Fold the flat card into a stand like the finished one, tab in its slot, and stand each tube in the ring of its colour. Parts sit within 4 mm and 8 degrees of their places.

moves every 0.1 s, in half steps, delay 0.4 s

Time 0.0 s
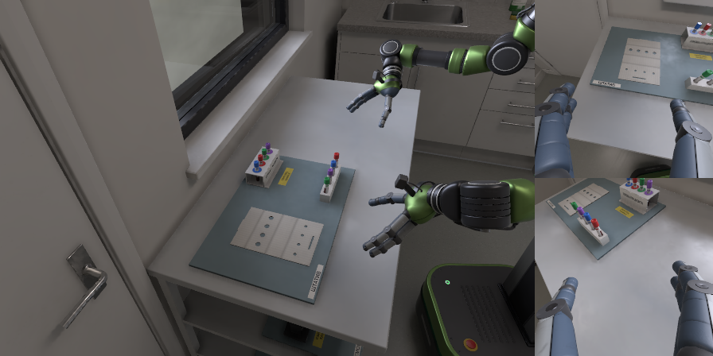C540 R574661514439567459449505586126t500425646i512574647m488574647e669608503 L549650382428568515525505597126t500575645i512426647m488426647e670611373

R502498500 L502498500
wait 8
R500498496502498502500t500501500i500499500m500499500
R495492490509492511500t500509500i500491500m500491500 L501496510500502502500
R486484481518480522500t500512500i500488500m500488500 L498494526499506506500
R473472469531466537500t500511499i500489499m500489499 L496490546499510508500
R464462459540454548500t500510499i500490499m500490499 L495488560499514510500
R456456452546444552500t500511500i500489500m500489500 L494484568499516512500
R452452448549438555500t500512500i500488500m500488500 L495482574499518512500
R448450447550432551500t500512500i500488499m500488499 L497480574501520514500
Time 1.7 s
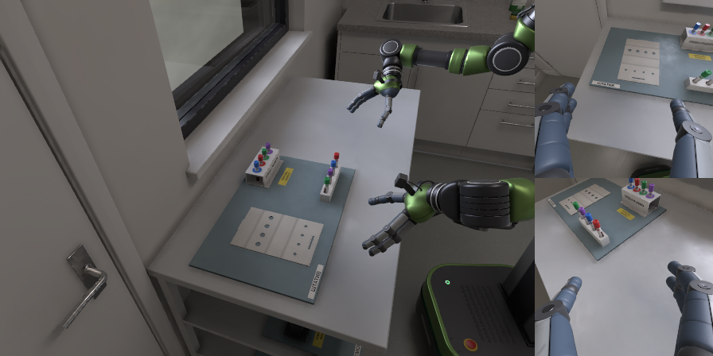C540 R573660513437566459445500584115t500433646i512565647m488565647e669608503 L549650383427567516526506596126t500575645i512426647m488426647e670611373

R444450447548428548500t500512495i500488494m500488494 L497478574501520512500
R438450448546426544500t500512489i500487488m500487488 L497478574503522512500
R434452450547424540500t500513485i500487486m500487486 L497476574505524512500
R428454451547422536500t500511489i500489490m500489490 L498476572507526513500
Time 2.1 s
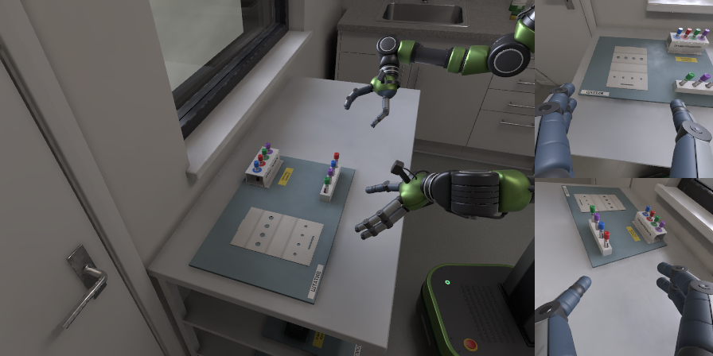C540 R566654507432559455430467563088t500447646i512552647m488552647e667608501 L548648393425563521533508594126t500575645i512426647m488426647e670611374

R426454451545420532500t500511494i500490495m500490495 L498476572507528511500
R422454449546418528500t500500499i500501500m500501500 L498474570507528511500
R422456447546416526500t500509496i500494498m500494498 L496474568507530511500
R425458445544416524500t500502499i500499499m500499499 L492474566507528511500
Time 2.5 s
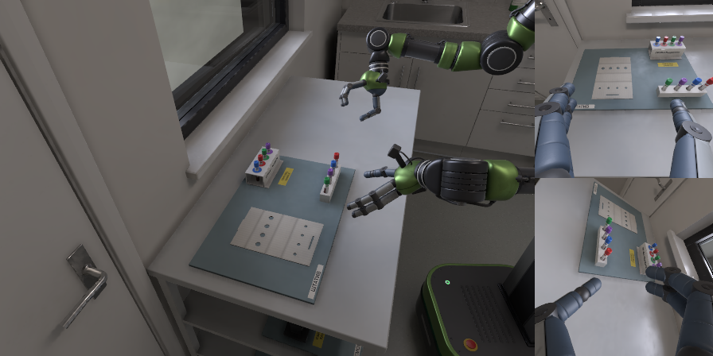C540 R557646498438555444425437522053t500463635i512534635m488534635e659605500 L547645405424558530543510590126t500575645i512426647m488426647e668611375

R429462445544414522500t500509497i500493498m500493498 L490476563507528511500
R435466444542414520500t500501502i500498501m500498501 L486474563505528510500
R441472443542414520500t500504499i500497499m500497499 L487476561505526509500
R447480443542414520500t500498502i500500501m500500501 L483476559503526508500
